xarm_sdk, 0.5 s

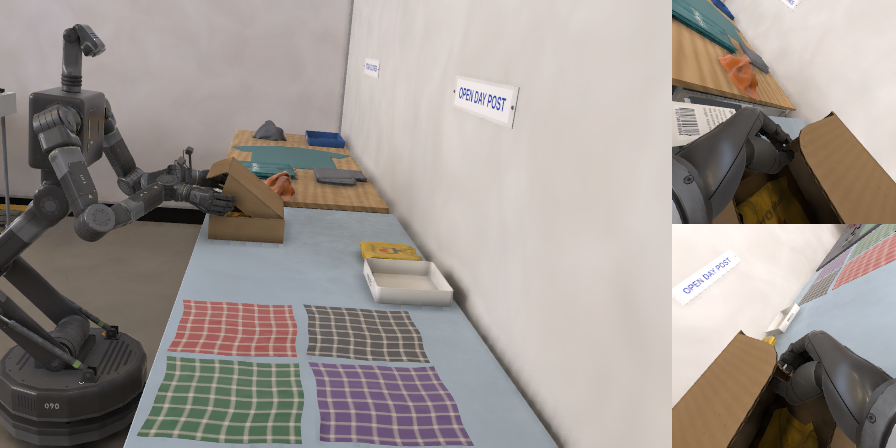R 565 -141 142, 93 34 -15, 34 -94 0, 13, tips 16 29 124, 21 59 125, 3 56 126, -13 61 121, -28 55 109. L 565 135 142, 93 -33 -14, -34 -94 0, 0, tips 16 -38 124, 23 -54 127, 4 -53 124, -13 -50 121, -28 -49 109. Base. Camera 666 -2190 674, 12 95 -28, 99 -10 10
right.set_servo_cartesian([565.3, -140.8, 142.5, -178.8, -81.4, 18.8])
right.set_gripper_position(118)
right.move_thumb(16.4, 29.4, 124.0)
right.move_index(21.1, 59.0, 125.3)
right.move_middle(3.3, 56.4, 125.5)
right.move_ring(-12.6, 60.9, 120.9)
right.move_little(-27.9, 54.9, 109.3)
left.set_servo_cartesian([565.0, 135.4, 141.7, 179.6, -81.9, -19.3])
left.set_gripper_position(3)
left.move_thumb(15.7, -37.9, 124.4)
left.move_index(22.8, -53.8, 126.7)
left.move_middle(4.2, -52.5, 123.9)
left.move_ring(-12.7, -50.2, 121.2)
left.move_little(-27.8, -49.2, 109.2)
base.move(0.0, 0.0, 0.0)

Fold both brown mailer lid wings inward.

right.set_servo_cartesian([565.5, -140.3, 142.6, -178.8, -81.4, 18.8])
right.set_gripper_position(264)
right.move_thumb(15.2, 27.3, 124.0)
right.move_index(21.1, 71.0, 124.3)
right.move_middle(5.2, 72.7, 123.9)
right.move_ring(-12.6, 65.9, 121.5)
right.move_little(-27.9, 68.0, 109.3)
left.set_servo_cartesian([565.5, 133.0, 139.9, 179.1, -81.3, -19.5])
left.move_thumb(18.0, -48.3, 121.2)
left.move_index(19.9, -37.7, 119.9)
left.move_middle(4.4, -50.0, 122.5)
left.move_ring(-12.7, -49.4, 121.2)
left.move_little(-27.8, -48.5, 109.7)
base.move(-0.2, 0.1, 0.0)
